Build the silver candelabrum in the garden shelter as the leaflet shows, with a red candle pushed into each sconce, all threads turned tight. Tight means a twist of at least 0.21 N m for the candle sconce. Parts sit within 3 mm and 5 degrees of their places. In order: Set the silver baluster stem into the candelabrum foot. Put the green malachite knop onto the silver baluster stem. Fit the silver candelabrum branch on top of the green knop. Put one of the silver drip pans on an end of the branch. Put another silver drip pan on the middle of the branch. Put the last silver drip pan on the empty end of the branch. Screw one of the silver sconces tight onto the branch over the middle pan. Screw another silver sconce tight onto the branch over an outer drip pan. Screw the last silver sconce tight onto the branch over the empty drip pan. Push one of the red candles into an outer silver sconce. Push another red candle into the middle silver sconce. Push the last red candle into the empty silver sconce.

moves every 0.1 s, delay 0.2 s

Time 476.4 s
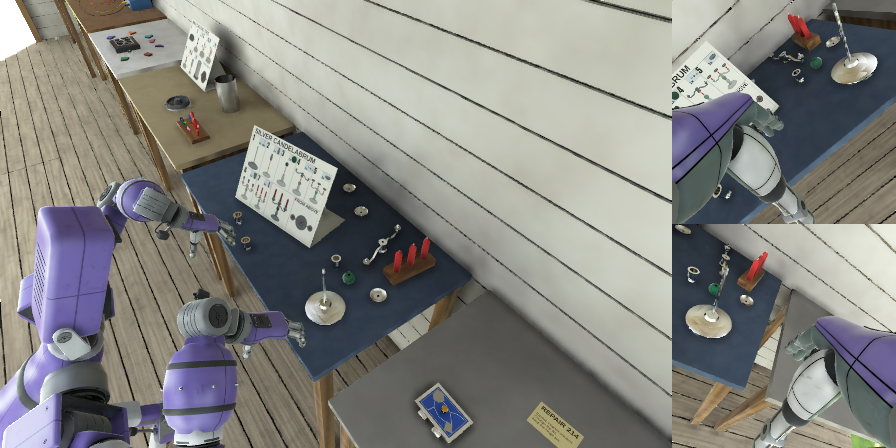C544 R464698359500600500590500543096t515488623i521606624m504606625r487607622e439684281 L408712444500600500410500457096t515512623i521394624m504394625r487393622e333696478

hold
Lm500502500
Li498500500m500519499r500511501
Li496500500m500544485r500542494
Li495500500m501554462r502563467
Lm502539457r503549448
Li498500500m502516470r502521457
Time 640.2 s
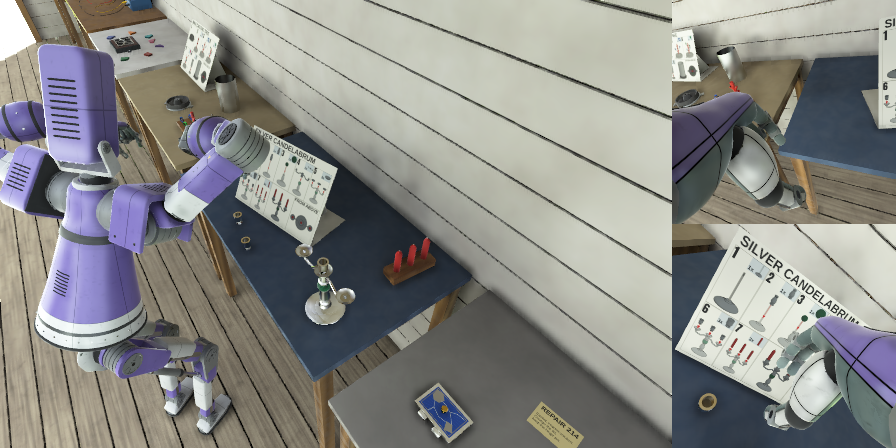C544 R415700509500600500568500573046t515516624i524577625m506578625r490541566e447624440 L318695548533594489465501406037t515489624i515418625m506456574r490460566e227652492

R490532511500481500500e515530514
R493533510500482500500
R495535508501482500500
R496535506501481500500
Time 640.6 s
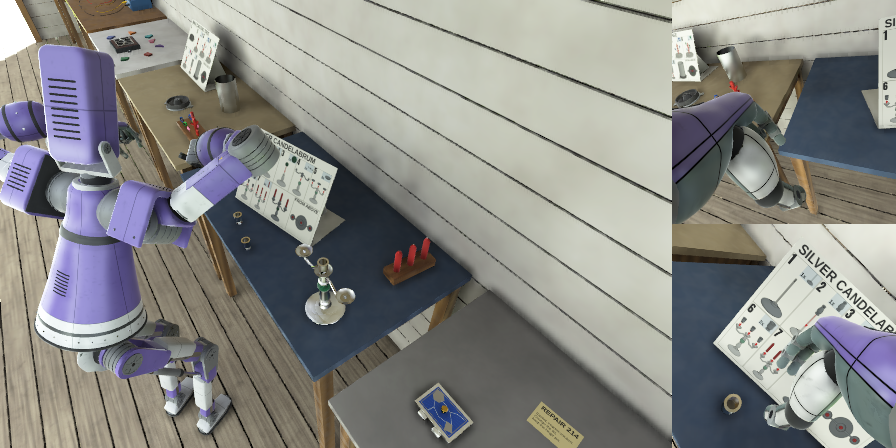C544 R409713515501600500545500589046t515516624i524577625m506578625r490541566e451633448 L317695547533594489465501406037t515489624i515418625m506456574r490460566e227652492

R497534505501482501500
R498533503500484501500
R500532501500489500500
R501527501500495500500
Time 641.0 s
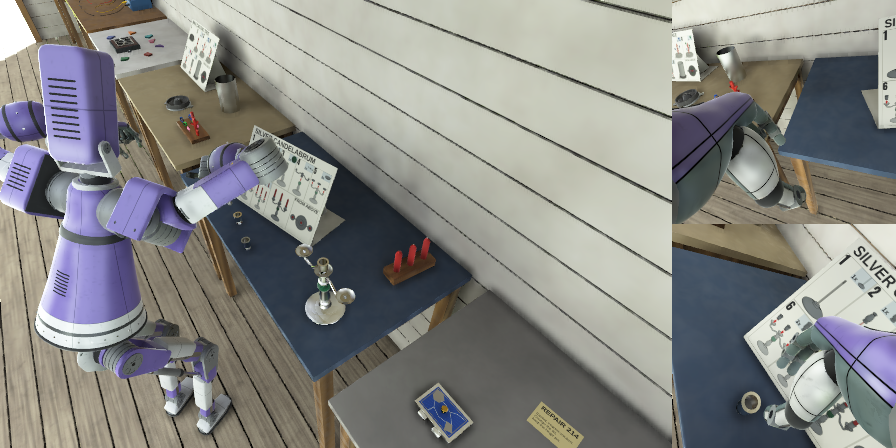C544 R407727518500600500519500598046t515516624i524577625m506578625r490541566e455643452 L318695547533594489465501406037t515489624i515418625m506456574r490460566e227652492

R500516500500498500500
R500506500
hold
hold
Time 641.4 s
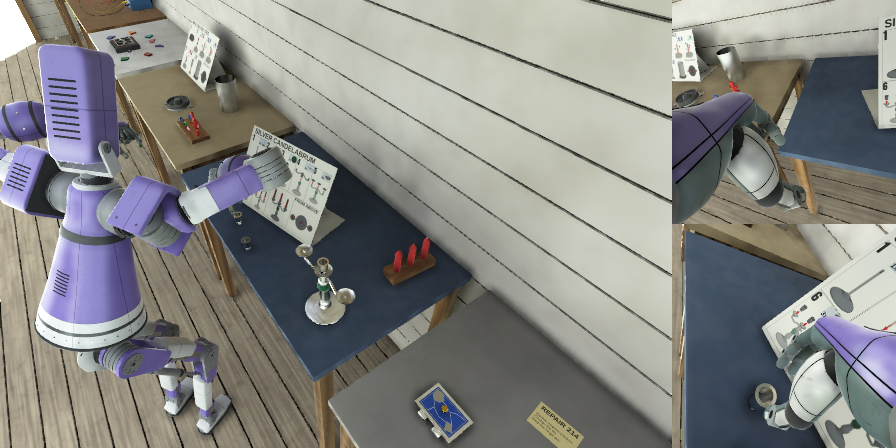C544 R407738518500600500508500600046t515516624i524577625m506578625r490541566e456650455 L318695548533594489465501406037t515489624i515418625m506456574r490460566e227652492

R500508500
R500516501
R500522500
R500523500
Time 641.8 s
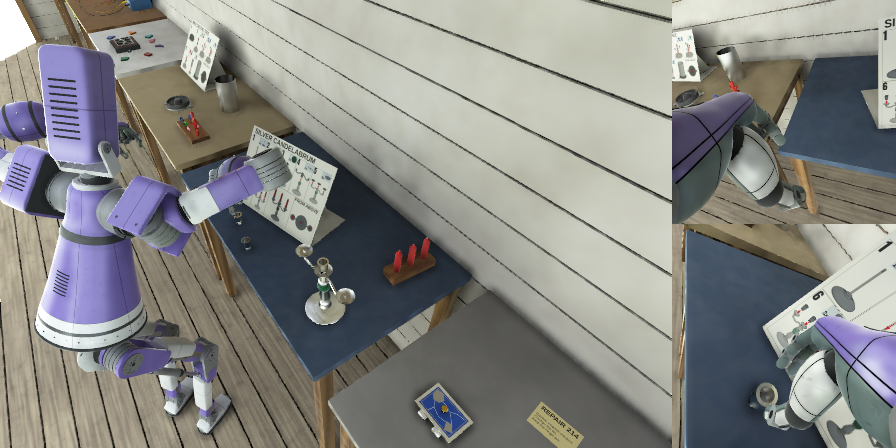C544 R407740518500600500508500600046t515516624i524577625m506578625r490541566e456651455 L318695547533594489465501406037t515489624i515418625m506456574r490460566e227652492

R500519500
R500514500
R500508500
hold
